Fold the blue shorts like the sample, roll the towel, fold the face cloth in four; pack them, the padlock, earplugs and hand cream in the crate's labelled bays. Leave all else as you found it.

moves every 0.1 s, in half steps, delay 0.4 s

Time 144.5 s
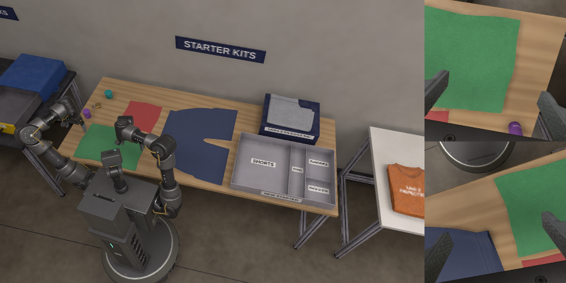C553 R397858505500600500405500530110e450792461 L308864540500600500405500530110e285799480

hold
R500498500 L500498500
R500492500e500492500 L500492500e500492500
R500482500e500482500 L500482500e500482500
R500474498e502472502 L500472500e498472500
R500466498e502466502 L500466498e498466500
R500458500e500460500 L500458498e500460500
R500450500e497454496 L500450500e504454499
R500444500e493452491 L502444500e510448497
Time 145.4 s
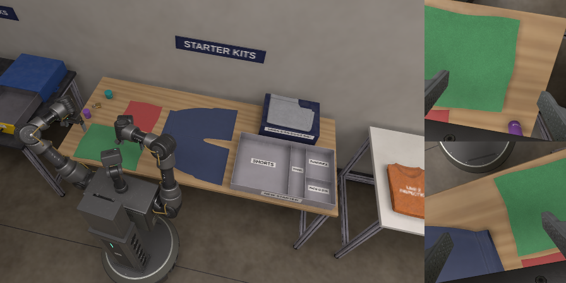C553 R397856505500600500405500530110e450791460 L308863540500600500405500530110e285797480

R500446500e495452493 L502446500e508450499
R502452500e500454498 L500452500e502454500
R502458500e502456502 L500458500e498458502
R500458500e502456500 L500458500e498458500
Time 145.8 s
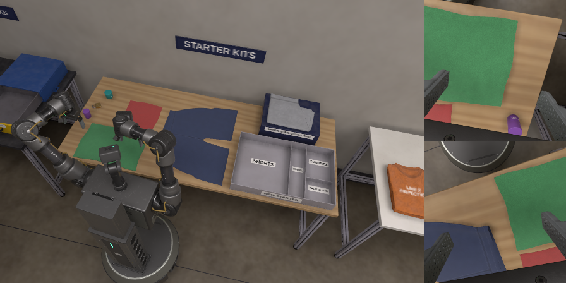C553 R397847505500600500405500530110e450783460 L307854540500600500405500530110e285789480

R500456500e500456500 L500454500e500456500
R500458498e500456500 L500458498e500456500
R500454500e500456500 L500456498e500456500
R500456500e500456502 L500458500e498456500
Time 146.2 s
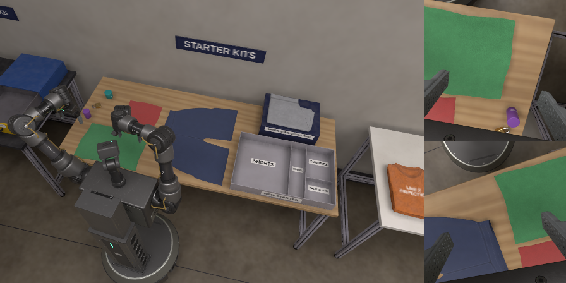C553 R397836505500600500405500530110e449771459 L308843540500600500405500530110e286777480

R500456500e500456500 L500454502e500456500
R500458500e502456500 L500456500e500456500
R502454500e500454498 L502454500e502454500
R502456500e502456500 L502456498e500456500
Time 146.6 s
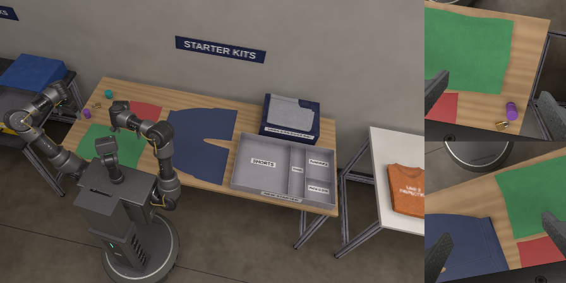C553 R397828505500600500405500530110e449764459 L308835540500600500405500530110e286771479

R500456500e502456502 L500458500e498458500
R500456500e500456502 L500456500e498456500
R500454500e500454500 L500452500e500454500
R500454498e498454498 L500452500e502454500
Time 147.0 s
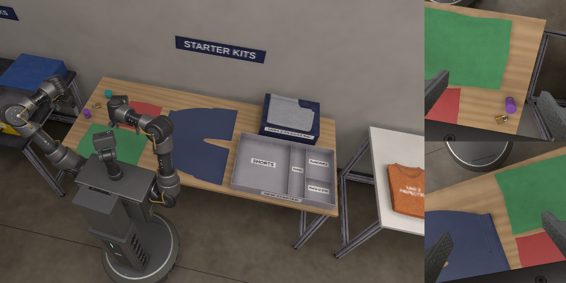C553 R397818505500600500405500530110e449753459 L308825540500600500405500530110e286759480

R500456498e500456500 L500458500e498456500
R500454500e500456500 L500456498e500456500
R500456500e500456500 L500456498e500456500
R500458500e500456500 L500456500e500456500
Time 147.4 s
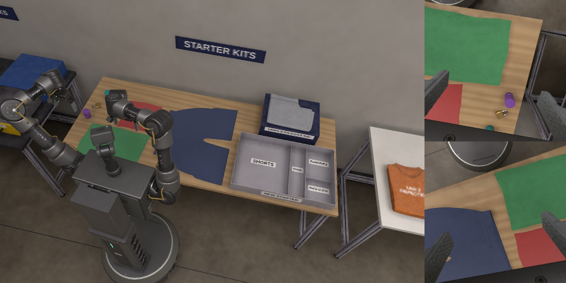C553 R397809505500600500405500530110e449743459 L308815540500600500405500530110e286750479

R502458500e502456502 L500456500e500456500
R502454500e500456500 L500454500e500456500
R500456500e500456502 L502458500e500458502
R500456500e500456500 L502456500e500456500
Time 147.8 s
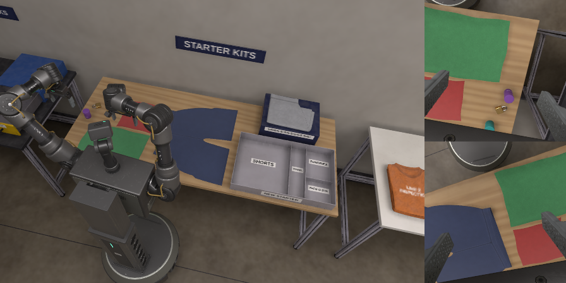C553 R397800505500600500405500530110e449734459 L308806540500600500405500530110e286741479

R500458500e502456502 L500458500e498456500
R500462500e503456504 L500460500e494458501
R500470498e507462509 L500470498e490464503
R500478500e505474507 L500478500e494476503
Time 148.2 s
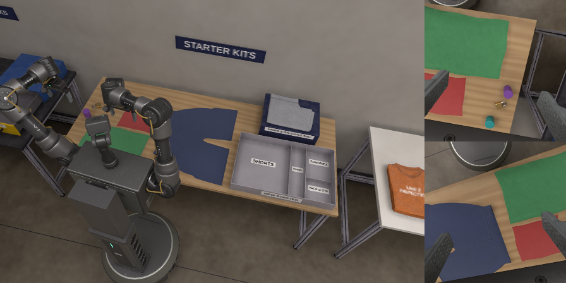C553 R397792505500600500405500530110e449728459 L308798540500600500405500530110e286734479

R500488500e502486502 L500488500e498486502
hold
hold
hold
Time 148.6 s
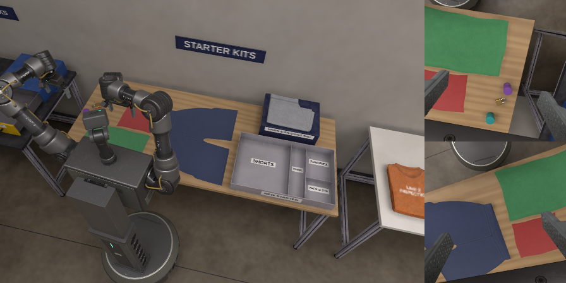C553 R397784505500600500405500530110e450719460 L308791540500600500405500530110e285726480

R542506504502512498500
R584514509503524496500
R609516513503530496500
R611516513503530496500
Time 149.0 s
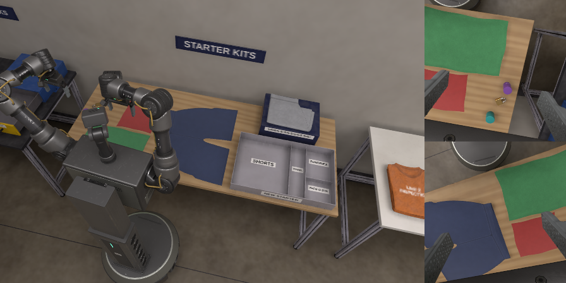C553 R397783505500600500405500530110e450717461 L308789540500600500405500530110e284724480

R607518512503532496500
R603518512503532494500
R599516511503530494500
R601516512503530494500
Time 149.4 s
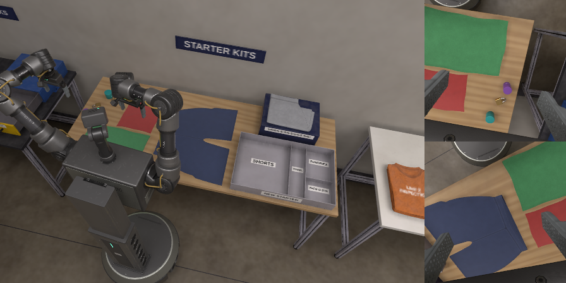C553 R416786507502600502412501547110e464717460 L308789540500600500405500530110e284724480

R605518512503530494500
R608518510503530494500
R608518510503530494500
R606518510503532494500
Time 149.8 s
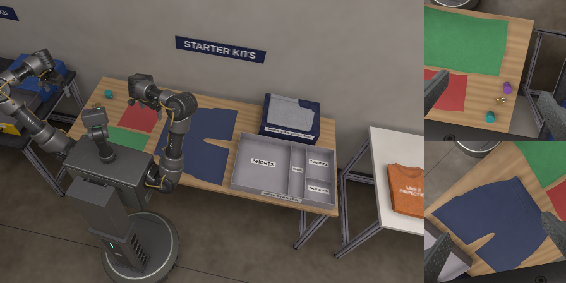C553 R434789510505600503422502563110e474718459 L307789540500600500405500530110e284724480

R603518512503532494500
R601516512505530495500
R603516512505530495500e530508486
R605518512503530494500e520504485
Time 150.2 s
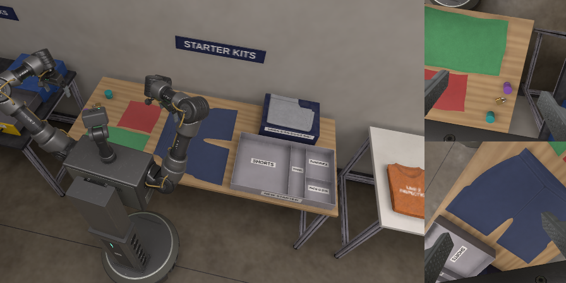C553 R456793512509600503438504578110e486721457 L308789540500600500405500530110e284724480

R605518512503530494500e519508490
R603516512505530495500
R603516512505530495500
R603516512503530494500
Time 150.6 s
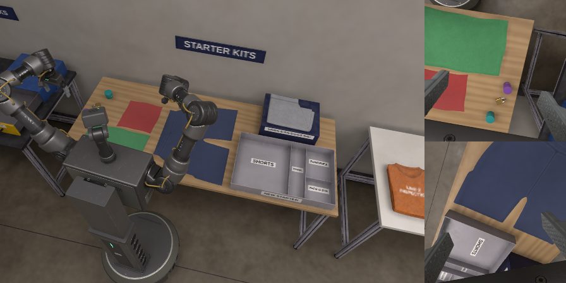C553 R477797515513599503457503590110e495724455 L308789540500600500405500530110e284724480

R603518512503530494500
R605518512503532494500
R605518512503532492500
R595516513503528494500
